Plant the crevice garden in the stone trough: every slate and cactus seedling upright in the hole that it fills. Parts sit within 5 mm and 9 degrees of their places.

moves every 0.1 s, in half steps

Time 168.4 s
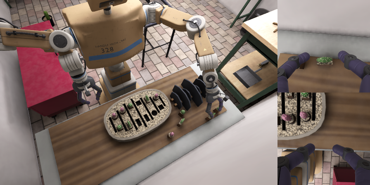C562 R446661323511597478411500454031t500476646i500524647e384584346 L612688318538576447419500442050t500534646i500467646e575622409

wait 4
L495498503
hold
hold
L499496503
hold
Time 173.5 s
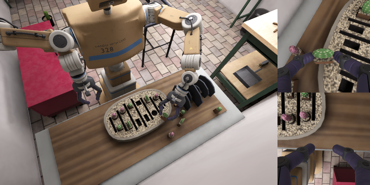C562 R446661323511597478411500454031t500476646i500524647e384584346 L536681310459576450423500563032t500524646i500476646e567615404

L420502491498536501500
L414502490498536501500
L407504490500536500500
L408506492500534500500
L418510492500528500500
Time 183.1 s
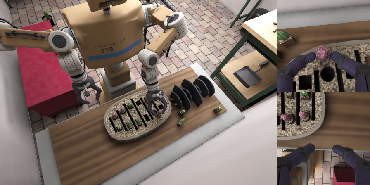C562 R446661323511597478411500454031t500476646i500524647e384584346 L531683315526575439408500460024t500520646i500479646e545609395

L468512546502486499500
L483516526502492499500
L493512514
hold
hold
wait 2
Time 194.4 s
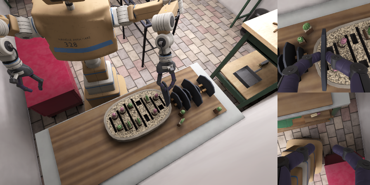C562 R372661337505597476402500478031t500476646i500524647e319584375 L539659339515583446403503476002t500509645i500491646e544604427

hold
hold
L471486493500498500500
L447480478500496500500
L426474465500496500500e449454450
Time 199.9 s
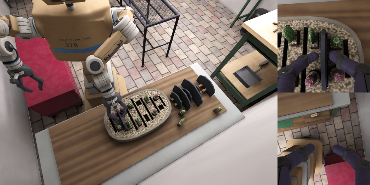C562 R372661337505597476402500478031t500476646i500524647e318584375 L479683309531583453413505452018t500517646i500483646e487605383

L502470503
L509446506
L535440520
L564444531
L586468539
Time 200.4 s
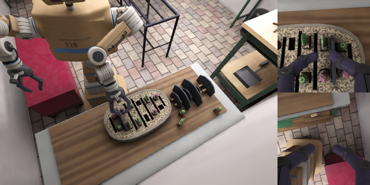C562 R372661337505597476402500478031t500476646i500524647e318584375 L486671312531583453413505452018t500518646i500483646e494598388

L595490542
R501498502 L597504544
L598508545
L599510547500500500500e583502548
L598510545e585514551
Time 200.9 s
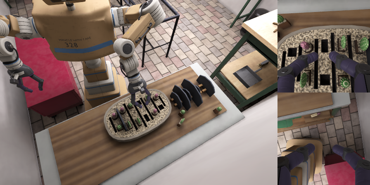C562 R372661337505597476402500478031t500476646i500524647e318584375 L512672323530583452412504452018t500518646i500483646e518596399

L597508544501500502500e584528550
L599510544501500502500e580534555
L598510545e575540558
L595508545
L597508544500500500500
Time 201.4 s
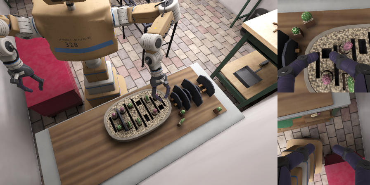C562 R372661337505597476402500478031t500476646i500524647e318584375 L538675335529583453412503452018t500518646i500483646e539605416

L594508543e551546562
L594508543
L591508543
L581506538
L569504531497500499500
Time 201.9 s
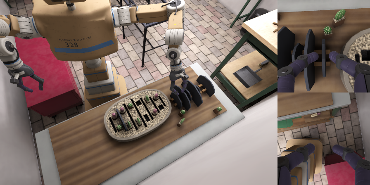C562 R372661337505597476402500478031t500476646i500524647e318584375 L564678345528583452412503453018t500518646i500483646e550615432

L553502525
L534500518
L514498510502500499500
hold
hold
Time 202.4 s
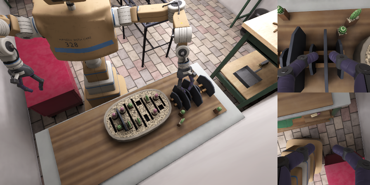C562 R372661337505597476402500478031t500476646i500524647e318584375 L572679349528583452412503453018t500518646i500483646e552618436

hold
hold
hold
L496496501
L493496500
hold
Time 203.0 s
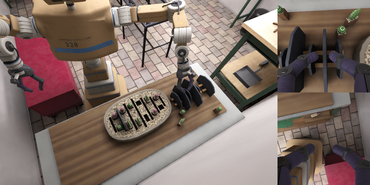C562 R372661337505597476402500478031t500476646i500524647e318584375 L572679349528583452412503453018t500518646i500483646e552618436

hold
L498518501
L497540502
L497542502497498499500
L497532502
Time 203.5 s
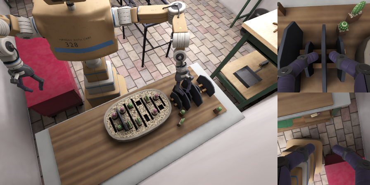C562 R372661337505597476402500478031t500476646i500524647e318584375 L572687349529583452412503452018t500518646i500483646e553621436

L497518502
hold
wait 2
Lt500495500i500504500
hold
Lt500495500i500504500
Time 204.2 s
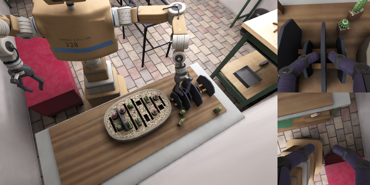C562 R372661337505597476402500478031t500476646i500524647e318584375 L571689349529583452412502452014t500515646i500484646e553622436

Lt500495500i500504500
Lt500496500i500504500
Lt500495500i500504500
Lt500496498i500505498
Lt500488494i500518491
Lt500481489i500529483
Lt500479488i500532481
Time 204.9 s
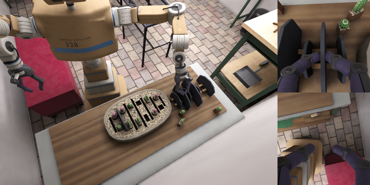C562 R372661337505597476402500478031t500476646i500524647e318584375 L572689349529583452412502452002t500508645i500489646e553622436

L497480502t500479488
L497456502
L496426501
L490398499
L476390492
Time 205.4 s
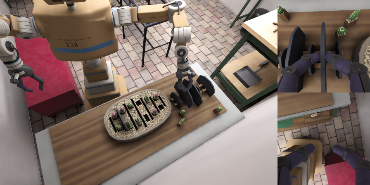C562 R372661337505597476402500478031t500476646i500524647e318584375 L571676349529582451412502452002t500508645i500490646e552618436

L456394484
L433416475
L416434467502500499500e459436453
L405450462e448430448
L398458460e444436449
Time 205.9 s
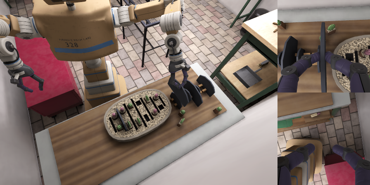C562 R372661337505597476402499478031t500476646i500524647e318584375 L553656341529583452412503452002t500508645i500490646e543602427

L397464461e438442447
L401466463e436452447
L398464460e430458446
L400466461500500500500e421458450
L401466463e417464452
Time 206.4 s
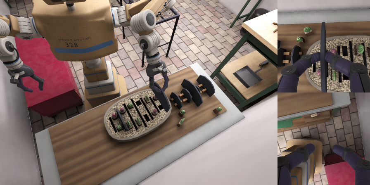C562 R372661337505597476402499478031t500476646i500524647e318584375 L526648330529583452413503452002t500508645i500490646e524588413

L401464463e414474451
L400468461e410482452
L400472461e400484459
L406492464e408496460
L414524469e427514455
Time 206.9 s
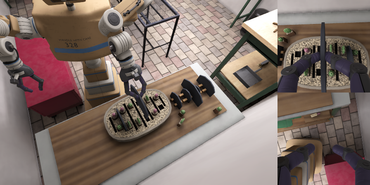C562 R372661337505597476402500478031t500476646i500524647e318584375 L499642319530583453413504452002t500508645i500490646e500583402

L439560478499500498500
L471586488
L489596498
L499590503
L501572504
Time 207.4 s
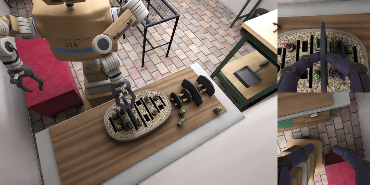C562 R372661337505597476402500478031t500476646i500524647e318584375 L490664315530583452413504451002t500508645i500490646e497592393

L502548506
L501526504
hold
hold
hold
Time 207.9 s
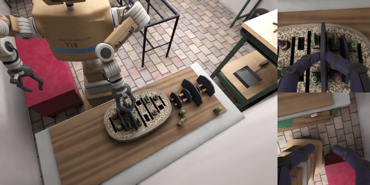C562 R372661337505597476402500478031t500476646i500524647e318584375 L490672315530583452413504452002t500508645i500490646e498596390

hold
L502496503
L503496505
L503496505
hold
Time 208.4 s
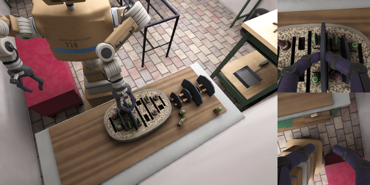C562 R372661337505597476402500478031t500476646i500524647e318584375 L491672315530583452413504452002t500508645i500490646e499596391

hold
L499498503
L498502501
L498506501
L499512503
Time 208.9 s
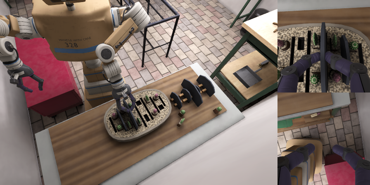C562 R372661337505597476402500478031t500476646i500524647e318584375 L491673315530583452413504452002t500508645i500490646e499596390

L501520504
L501526504
L501524504500502500500
L499520503
L499508503
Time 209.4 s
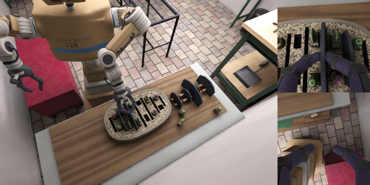C562 R372661337505597476402500478031t500476646i500524647e318584375 L491680315530583452412504452002t500508645i500490646e499600388

L501500504
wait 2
L501498502t500484492i500524487
L501496502t500494498i500509497
Lt500501500i500499500
Lt500503500i500497500
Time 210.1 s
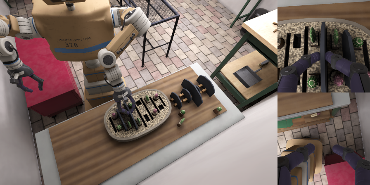C562 R372661337505597476402500478031t500476646i500524647e318584375 L491680315530583452412504452005t500510646i500488646e499600388

Lt500505499i500496499
Lt500517500i500485500
hold
Lt500510501i500491501
hold
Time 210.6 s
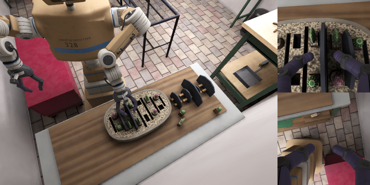C562 R372661337505597476402500478031t500476646i500524647e318584375 L491680315530583452412504452036t500526646i500474647e499600388

hold
L501492504
L502468503
L511446505
L542444508498498501500
L577456511498496501500
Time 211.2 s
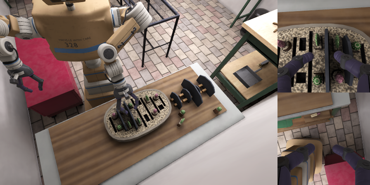C562 R372661337505597476402500478031t500476646i500524647e318584375 L494672316530582452412504452036t500526646i500474647e502596392

L600484513500494500500
L610506513499492503500
L608520514499492503500e571530520
L607524515498490501500e570540518
L607524515498490501500e567546518
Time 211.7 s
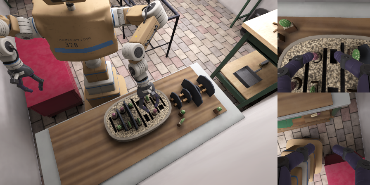C562 R372661337505597476402500478031t500476646i500524647e318584375 L522673319532583454416502446036t500526646i500474647e521600398

L607524515498490501500e559544520
L607524515498490501500e552546520
L605522514500490500500e542542520
L605522514500490500500e536542517
L600522513497492499500e532540515
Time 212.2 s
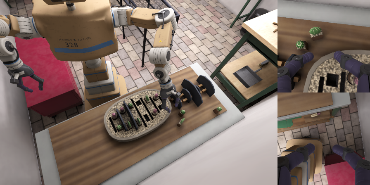C562 R372661337505597476402500478031t500476646i500524647e318584375 L551680322535583457421501438036t500526646i500474647e535611404

L594526514497494499500
L575524512497494499500
L549524508
L525522505500498500500
L507512503
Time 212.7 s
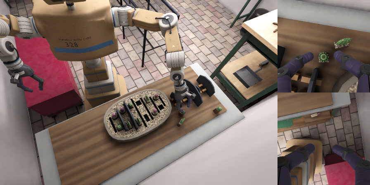C562 R372661337505597476402500478031t500476646i500524647e318584375 L569687324536583457424500435036t500526646i500474647e539618407

hold
L497496502
hold
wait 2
L496496501
L494496502
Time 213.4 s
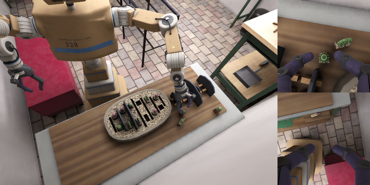C562 R372661337505597476402500478031t500476646i500524647e318584375 L570689324536583457424500435036t500526646i500474647e539618407

hold
L497496502
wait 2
L499518503
L499542503
L501554502499502498500
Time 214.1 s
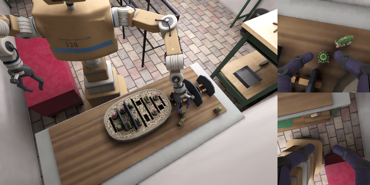C562 R372661337505597476402500478031t500476646i500524647e318584375 L569693324536583458424500435036t500526646i500474647e539621406

L499552503
L498542504500500500500
L497524502
hold
hold
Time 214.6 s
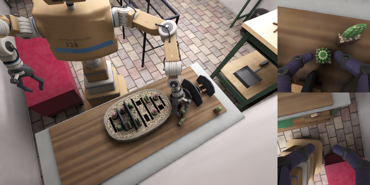C562 R372661337505597476402500478031t500476646i500524647e318584375 L570703324536583458424500435036t500526646i500474647e540626405

hold
hold
Lt500494500i500505500
hold
Lt500494500i500505500
Lt500494500i500505500
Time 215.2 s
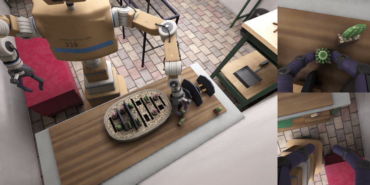C562 R372661337505597476402500478031t500476646i500524647e318584375 L570703323536583457424500435024t500520646i500479647e540626405

Lt500494500i500505500
Lt500498499i500503499
L499494503t500497498i500506497
L498470504
L495442503t500495498i500507498
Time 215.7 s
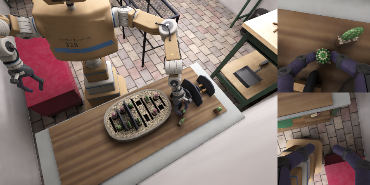C562 R372661337505597476402500478031t500476646i500524647e318584375 L570699324536583457424500435021t500518646i500481646e540625406

L480422506500502500500t500495499i500506499
L461414510500504500500
L437424513500504500500
L417438517502506499500
L407456519502508499500
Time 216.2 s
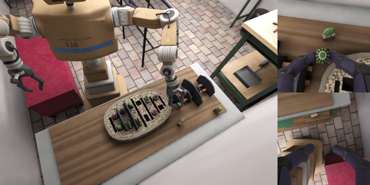C562 R372661337505597476402500478031t500476646i500524647e318584375 L555681326535582455421500439019t500517646i500481647e540614410

L398464520500508500500
L398470520501508502500e480470492
L400472519503510501500e474468486
L396472521503510501500e466458485
L399472522501510502500e460454483
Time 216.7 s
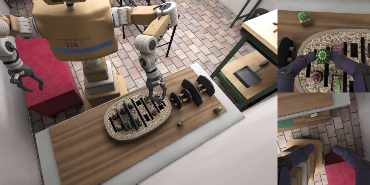C562 R372661337505597476402500478031t500476646i500524647e318584375 L531674331531582453417500445019t500517646i500481647e535605409

L399474522501508502500e453450483
L398482520500508500500e448456480
L405506520502508499500e449472471
L417534517501508502500e458494466
L447556511501508502500
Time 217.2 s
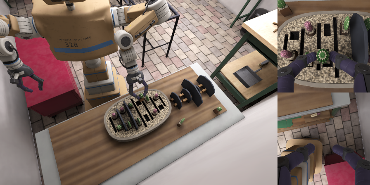C562 R372661337505597476402500478031t500476646i500524647e318584375 L504676336527582450412500452019t500517646i500481647e523596403

L476564507
L493552504
L499536506501502502500
L501516504
hold
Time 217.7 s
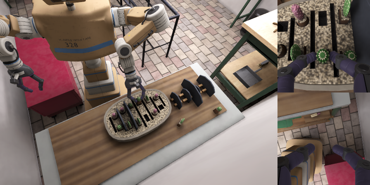C562 R372661337505597476402500478031t500476646i500524647e318584375 L503686336526583451411500454019t500517646i500481647e522602398

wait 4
L501498502
hold
hold
hold
L499506503
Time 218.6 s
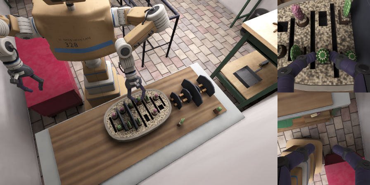C562 R372661337505597476402500478031t500476646i500524647e318584375 L503687336526583451411500454019t500517646i500481647e522602398

L499514503
L498522501502500499500
L498526501
L499524503
L502518503
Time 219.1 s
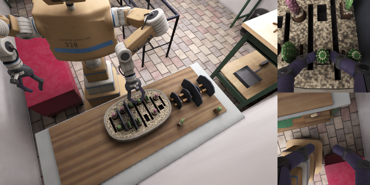C562 R372661337505597476402500478031t500476646i500524647e318584375 L503692336526583451411501454019t500517646i500481647e522606395

L499510503
L499502503
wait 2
Lt500498499i500503499
Lt500499500i500501500
Lt500502500i500498500
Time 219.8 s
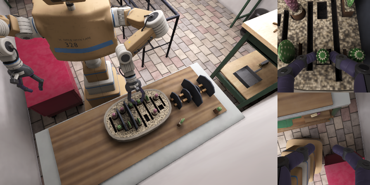C562 R372661337505597476402500478031t500476646i500524647e318584375 L503695336526583451411501454020t500517646i500481647e522607395

L499496503t500504500i500496500
Lt500505500i500495500
Lt500505500
Li500499500
hold
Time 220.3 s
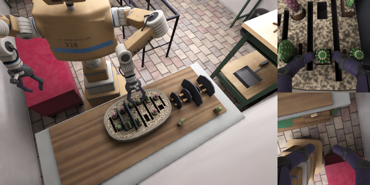C562 R372661337505597476402500478031t500476646i500524647e318584375 L503694336526583451411501454031t500523646i500476647e522607395

L499482503
L499458503
L502430503
L508408504e502450535
L526406509e512452547
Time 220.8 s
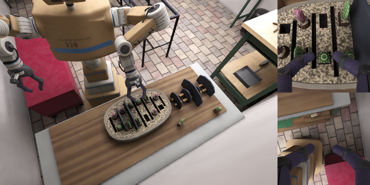C562 R372661337505597476402500478031t500476646i500524647e318584375 L503681336526583451411501454031t500524646i500476647e522599400

L552418516
L578446523
L594476526
L601498529499498498500
L601508529
